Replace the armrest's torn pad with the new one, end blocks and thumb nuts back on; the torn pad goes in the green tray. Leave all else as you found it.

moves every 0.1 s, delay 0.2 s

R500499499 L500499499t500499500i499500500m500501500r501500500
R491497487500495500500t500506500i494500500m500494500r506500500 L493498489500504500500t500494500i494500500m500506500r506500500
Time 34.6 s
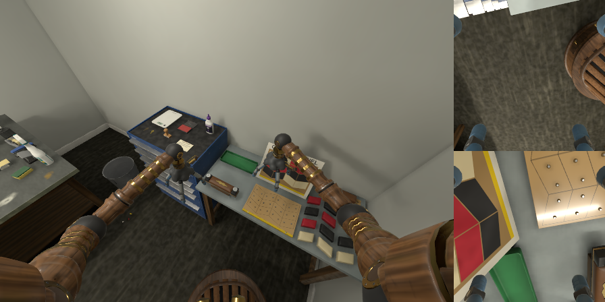C547 R567707395500600500400500495195t500390679i609500679m500609679r391500679e611644300 L436707377500600500600500505195t500610679i610500679m500390679r390500679e378644290

R478493469500488500500t500512500i489500500m500489500r511500500 L484498474500509500500t500489500i488500500m500512500r512500500
R469491458500484500500t500511500i489500500m500489500r511500500 L484495461500522500500t500489500i489500500m500511500r511500500e476497474
R468490455500484500500t500508500i489500500m500489500r511500500 L493492454500539500500t500492500i489500500m500511500r511500500e469487479
R468491455500483500500t500505500i489500500m500489500r511500500 L503491455500549500500t500494500i489500500m500511500r511500500e469479488
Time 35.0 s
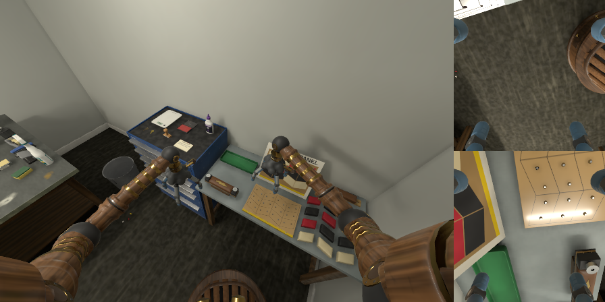C547 R561706386500600500401500483181t500400679i600500679m500600679r400500679e611646296 L432707370500600500600500494181t500601679i600500679m500400679r400500679e375645284

R469492457499483500500t500505500i489500500m500489500r511500500e509496496 L511491460499553500500t500495500i489500500m500511500r511500500e472474499
R469492458499483500500t500506500i489500500m500489500r511500500e521480509 L515491463498554500500t500494500i489500500m500511500r511500500e476471507
R470492458498483500500t500507500i489500500m500489500r511500500e520479512 L517491464498553500500t500493500i489500500m500511500r511500500e479470511
R470492456498483500500t500508500i489500500m500489500r511500500e515479514 L517490464498553500500t500492500i489500500m500511500r511500500e481468513
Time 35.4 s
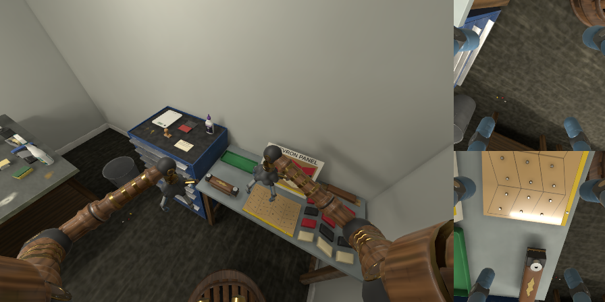C547 R547702369500600502409501458159t500408679i587500679m500587679r413500679e614649290 L434703353500600502569501428159t500592679i587500679m500413679r413500679e362637278

R468491455498483501500t500509500i489500500m500489500r511500500e510482515 L516489463499554500500t500491500i489500500m500511500r511500500e483467516
R468491455499483501500t500509500i489500500m500489500r511500500e502490513 L516490462499554500500t500491500i488500500m500512500r512500500e486466518
R468491456499483501500t500509500i488500500m500488500r512500500e499487519 L516490462498553500500t500491500i488500500m500512500r512500500e490466521
R469491456499483500500t500509500i488500500m500488500r512500500e497483525 L516490463498553500500t500491500i488500500m500512500r512500500e493465524
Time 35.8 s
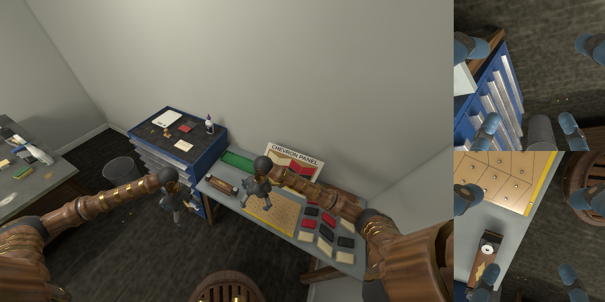C547 R533698349500600501423501436135t500419679i573500679m500573679r427500679e622640295 L441699336499600501494501400135t500581679i573500679m500427679r427500679e352623282

R470491457498483500500t500509500i488500500m500488500r512500500e490490523 L516490464499553500500t500491500i488500500m500512500r512500500e497465526
R469492457498483500500t500511500i487500500m500487500r513500500e485495522 L516490463499553500500t500489500i488500500m500512500r512500500e501465529
R468492456499483501500t500512500i487500500m500487500r513500500e483487531 L516490463499553500500t500488500i487500500m500513500r513500500
R477493467499487501500t500512500i487500500m500487500r513500500e486487526 L512492473499539499500t500488500i487500500m500513500r513500500
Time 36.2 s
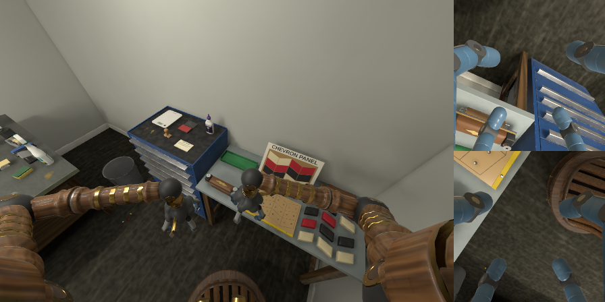C547 R517694328501600501445501417105t500432679i557500679m500557679r443500679e618635306 L449694318500600501417500445104t500567679i556500679m500444679r444500679e349604295

R491496485t500513500i487500500m500487500r513500500 L506496488499517499500t500487500i487500500m500513500r513500500
R499499497t500513499i487500499m500487499r513500499 Lt500487500i487500500m500513500r513500500
Rt500513499i487500499m500487499r513500499 L501500499t500487500i487500500m500513500r513500500
R501500500500500500500t500513500i494500500m500494500r506500500 Lt500487500i494500500m500506500r506500500
